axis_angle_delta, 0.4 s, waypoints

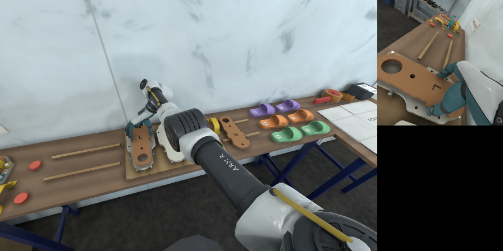R 643 -118 57, -12 11 -99, 26 96 8, 78, tips 14 0 125, 23 89 127, 7 96 125, -10 43 56, -22 42 51. Base. Head -30 40. Camera 102 -45 613, 62 -38 -69, -49 -87 3

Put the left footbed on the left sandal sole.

position: 0.1 0.1 -0.1; rotation: -0.46 -0.89 0.05 1.4; gripper: 6.2; thumb: 0.0 1.1 0.1; index: 0.0 0.0 0.0; middle: 0.0 -1.2 0.0; ring: 0.0 0.0 0.1; little: 0.0 0.0 0.0
base: 0.0 0.0 0.0
head: 0.2 0.1
